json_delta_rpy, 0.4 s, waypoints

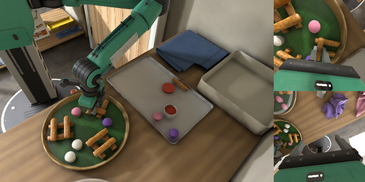R 568 -107 1052, 0 0 -100, 0 -100 0, 110. L 468 283 818, 0 0 -100, -77 64 0, 18. Base. Camera 889 240 1475, -54 28 -79, 38 92 6

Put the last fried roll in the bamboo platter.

{"right": {"position": {"x": 0.1, "y": -0.1, "z": 0.0}, "rotation": {"roll": 0.0, "pitch": -0.1, "yaw": 0.0}}, "left": {"position": {"x": -1.1, "y": 1.2, "z": 13.8}, "grip": 0.25}}
